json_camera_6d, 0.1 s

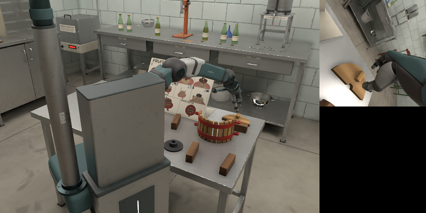R 427 4 1442, 29 92 27, 47 -38 79, 32, tips 15 14 124, 15 79 126, 7 43 74. Base. Camera 716, 1 -90 -44
{"arm": {"position": [0.427, 0.004, 1.442], "rotation": [-0.831, 0.107, 0.546, 0.473, -0.381, 0.795], "gripper": 0.032, "thumb": [0.015, 0.014, 0.124], "index": [0.015, 0.079, 0.126], "middle": [0.007, 0.043, 0.074]}, "base": [0.000, 0.000, 0.000]}

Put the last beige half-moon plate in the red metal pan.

{"arm": {"position": [0.428, 0.011, 1.445], "rotation": [-0.831, 0.107, 0.546, 0.473, -0.381, 0.794], "gripper": 0.032, "thumb": [0.015, 0.014, 0.124], "index": [0.015, 0.080, 0.125], "middle": [0.007, 0.043, 0.074]}, "base": [0.000, 0.000, -0.001]}
